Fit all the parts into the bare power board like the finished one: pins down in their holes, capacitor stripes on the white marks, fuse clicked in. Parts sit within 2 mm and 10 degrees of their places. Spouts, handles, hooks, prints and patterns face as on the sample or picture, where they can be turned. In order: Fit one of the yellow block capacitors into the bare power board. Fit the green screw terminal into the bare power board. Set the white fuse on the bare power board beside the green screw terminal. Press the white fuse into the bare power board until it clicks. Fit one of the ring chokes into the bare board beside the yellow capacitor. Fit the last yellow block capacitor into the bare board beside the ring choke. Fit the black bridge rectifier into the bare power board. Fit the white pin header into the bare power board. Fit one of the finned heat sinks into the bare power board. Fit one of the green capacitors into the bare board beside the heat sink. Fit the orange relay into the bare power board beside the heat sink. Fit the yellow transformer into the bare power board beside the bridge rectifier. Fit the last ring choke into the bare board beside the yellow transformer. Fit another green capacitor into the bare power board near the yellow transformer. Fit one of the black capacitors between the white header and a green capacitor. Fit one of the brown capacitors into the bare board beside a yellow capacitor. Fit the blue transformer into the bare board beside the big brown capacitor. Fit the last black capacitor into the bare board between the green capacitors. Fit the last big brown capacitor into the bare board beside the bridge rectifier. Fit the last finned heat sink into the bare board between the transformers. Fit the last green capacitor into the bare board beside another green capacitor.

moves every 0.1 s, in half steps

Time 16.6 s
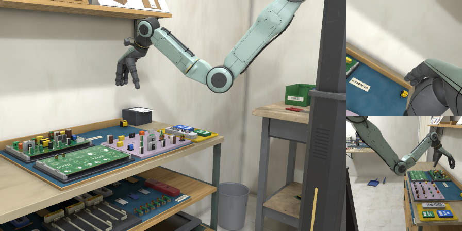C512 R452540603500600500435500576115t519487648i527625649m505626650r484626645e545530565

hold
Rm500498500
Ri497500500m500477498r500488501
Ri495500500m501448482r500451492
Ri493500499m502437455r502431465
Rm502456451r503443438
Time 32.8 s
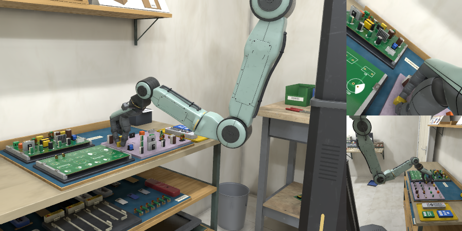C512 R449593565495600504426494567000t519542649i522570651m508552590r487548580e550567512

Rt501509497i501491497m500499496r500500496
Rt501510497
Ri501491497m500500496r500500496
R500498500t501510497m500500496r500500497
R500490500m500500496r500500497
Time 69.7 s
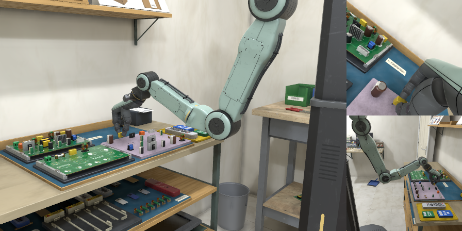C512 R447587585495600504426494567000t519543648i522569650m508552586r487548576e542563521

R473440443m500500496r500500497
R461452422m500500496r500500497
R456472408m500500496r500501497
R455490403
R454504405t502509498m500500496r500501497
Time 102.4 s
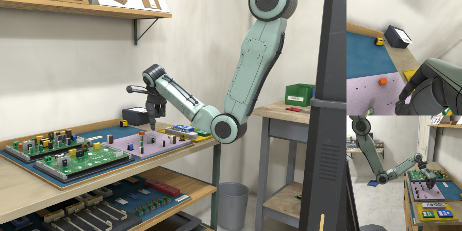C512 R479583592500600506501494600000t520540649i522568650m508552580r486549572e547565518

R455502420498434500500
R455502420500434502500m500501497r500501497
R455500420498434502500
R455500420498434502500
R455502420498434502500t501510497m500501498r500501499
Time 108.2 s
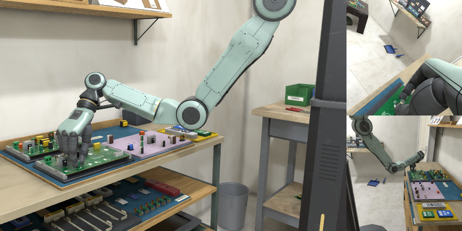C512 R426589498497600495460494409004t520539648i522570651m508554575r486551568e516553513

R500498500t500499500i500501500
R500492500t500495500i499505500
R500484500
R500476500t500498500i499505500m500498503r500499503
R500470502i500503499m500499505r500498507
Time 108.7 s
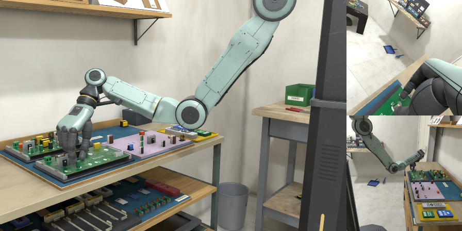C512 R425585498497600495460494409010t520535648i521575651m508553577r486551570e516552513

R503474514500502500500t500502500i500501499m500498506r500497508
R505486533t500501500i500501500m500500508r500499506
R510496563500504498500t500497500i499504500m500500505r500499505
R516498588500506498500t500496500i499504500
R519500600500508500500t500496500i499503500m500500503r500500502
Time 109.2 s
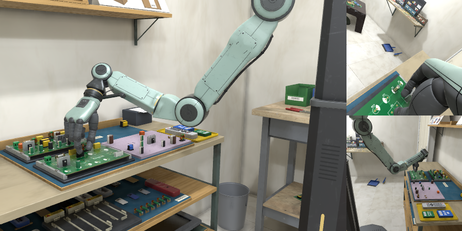C512 R428582513497600495456494410014t520533649i520580650m508552585r487548579e516552519

R521500604500508500500
R523500604500508498500m500500503
R523500602502508498500m499501502
R525500603502508500500
R529500601502508500500
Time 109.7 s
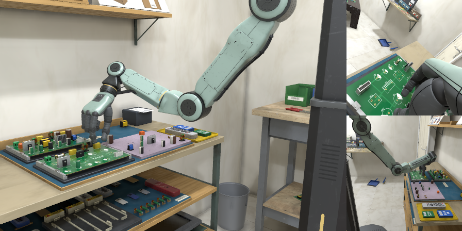C512 R435582542497600495449494414016t519532648i520581650m508553589r486548579e519550531

R531500599502508498500
R533498599502508498500
R535500598500508500500
R539500596500508500500
R541500596502508498500
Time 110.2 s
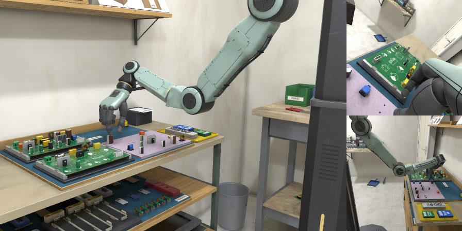C512 R445582569497600495442494418016t519532648i520581650m508553589r486548579e522547543

R544500594502508498500
R548500593502508500500
R548500593502508500500
R550504593502508498500
R552508591502508498500
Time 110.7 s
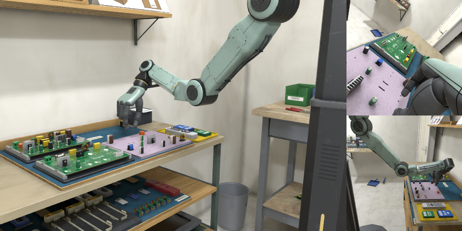C512 R458583595497600496436495423016t519532648i520581650m508553589r486548579e527542556

R552516587502508500500
R549518581502506500500
R537516560500504498500
R523508538
R508504517502502500500
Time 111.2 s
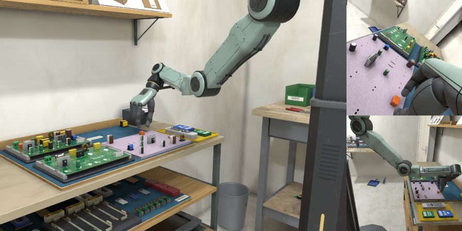C512 R468586612497600496433495426016t519532648i520581650m508553589r486548579e531535567

hold
R500500498
hold
R500502498
R495506488
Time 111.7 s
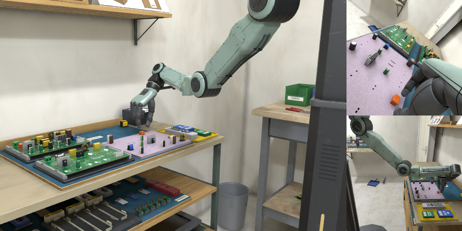C512 R468587611497600496433495426016t519532648i520581650m508553589r486548579e532536567

R490512479
R492520481
R495526489
R498524496
R500516500t500501500i500497500
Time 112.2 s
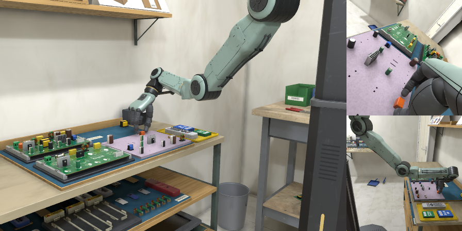C512 R466592608497600496433495426016t519532648i520581650m508553589r486548579e531538564

R500508500t500505500i501494500
R500504500i501494500
R500500500t500504500i501494500
Rt500504500i501494500
R500498500t500499500i500498500
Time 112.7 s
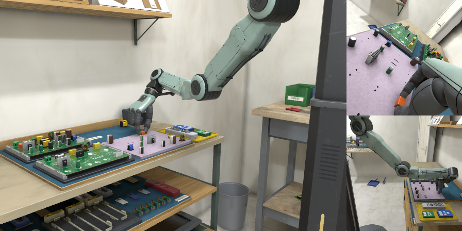C512 R466593608497600496433495426008t520536649i521573651m507553589r486548579e532538564

R500496500t500503499i500496498
R500488500t501508498i501492497m501500496r500500497
R498478498t501511497i501491497r500500496
R493458487m500500496
R484442472m500500496r500500497
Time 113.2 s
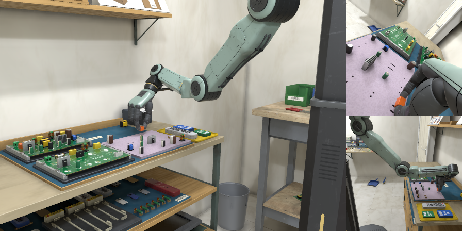C512 R465586606496600497433495426006t520537648i521572650m508553585r486549576e531539563

R469442449i502491498m500500496r500500497
R455452426m500500496r500500497
R448472415m500500496r500501497
R446488413
R448498413i501490497m500500497r500501497
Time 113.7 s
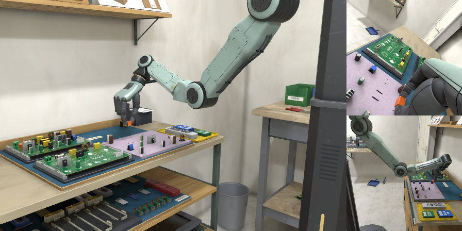C512 R452577585497600497433496426006t520537648i522572650m508553579r486550571e527544553

R448498413
R446500413m500501497r500501497
R446500413
R446502413
R448500413
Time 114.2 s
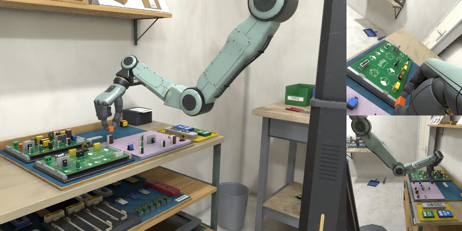C512 R438577561497600497433496426007t520537648i522572650m508554575r486551568e522548541

R448498413
R448500413
R446500413
R446500413
R448500413
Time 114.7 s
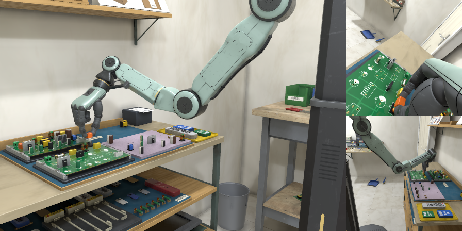C512 R423577537497600497433496426007t520537648i522572650m508554575r486551568e515548530

R448500413
R446500413
R446502415
R449510417
R453514421
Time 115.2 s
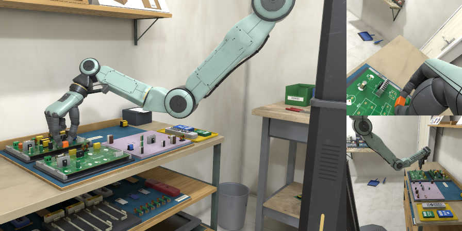C512 R408579513497600497433496426007t520537648i522572650m508554575r486551568e507545520

R465510443
R479506464
R489504485
hold
hold
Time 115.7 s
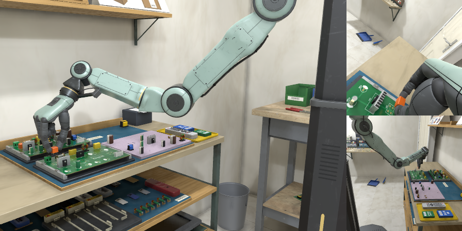C512 R404580506497600497433495426007t520537648i522572650m508554575r486551568e504543516

hold
hold
hold
R500510500500504500500
R500520498500508500500t502509498r500501500
R500530498
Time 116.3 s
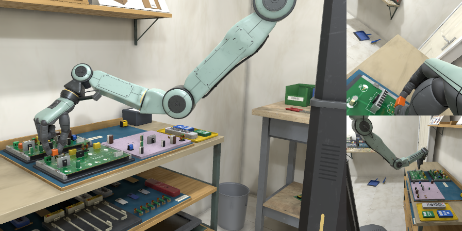C512 R404583506497600497430495429007t520537648i522572650m508554575r486551568e506544516

R500534500
R500528500
R500520500
R500514500
R502510500
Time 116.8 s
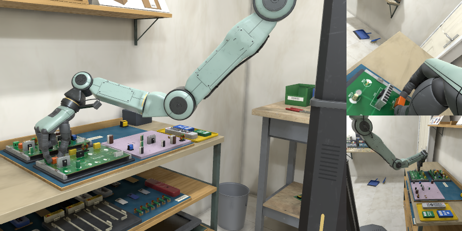C512 R404589506497600497430495429007t520537648i522572650m508554575r486552568e507545516

R502506500
hold
hold
R500500500
Rt501507499i500493498
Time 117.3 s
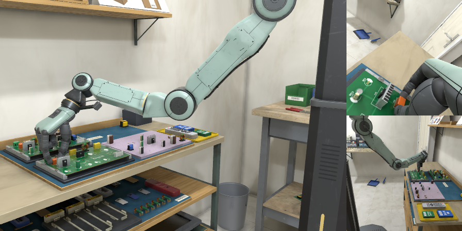C512 R404590506497600497430495429007t520537648i522572650m508554575r486552568e507546516

Rt500502499i500498499
R500502500t500500499i500501500
Rt500499500
R500500500i500501500
Rt500499500i500501500
R500498500t500497500i500503500
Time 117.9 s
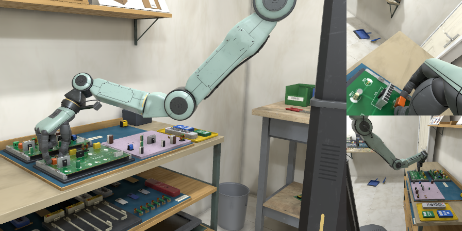C512 R404590506497600497430495429010t520535648i521575650m508554575r486552568e507545516

R500490500t500495500i500504500
R500482500i499504500m500500502r500499502
R502468504500502500500t500499500i499503500m500499506r500498506
R503456512500504500500t500501500r500497508
R509458533500510500500m500499508r500498508
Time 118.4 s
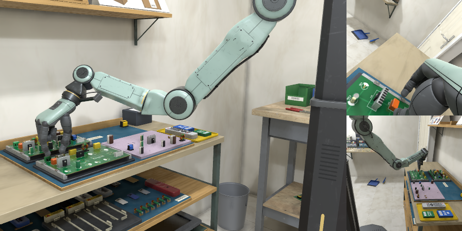C512 R405582508496600497428495430015t520532648i520580650m508553581r487549575e507545516

R517466558500518500500t500499500i500502499m500501505
R523482580500524498500t500496500i499504499m500502504r500500503
R525492595500528498500i499504500m500500503r500500502
R529500599500530500500m499500502
R529500599500530500500m499499502
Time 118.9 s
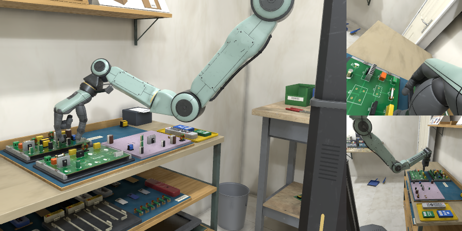C512 R411579532496600497413495450021t520528648i520584650m508553587r487548579e513549523

R529502599500530498500
R527500599500530498500m500499502
R527500599502530500500
R527500599502530500500
R529500599502530500500
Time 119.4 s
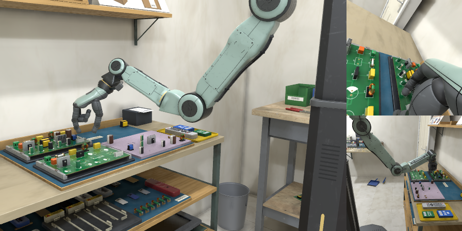C512 R419579560496600499403495477021t520528648i520584650m508552589r487548580e520551531

R529500599500530500500
R527500599500530498500
R527500599502530498500
R527500599502530500500
R527500599502530500500
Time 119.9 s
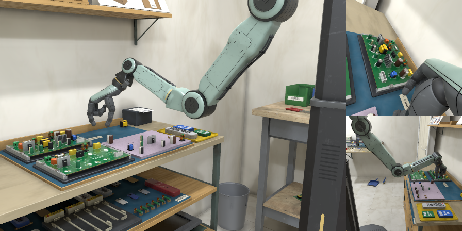C512 R427579587496600499400496506021t520528648i520584650m508552589r487548580e523550539

R529500599502530498500
R527498599502530500500
R527500599502530500500
R527500599502530500500
R527500599502530500500
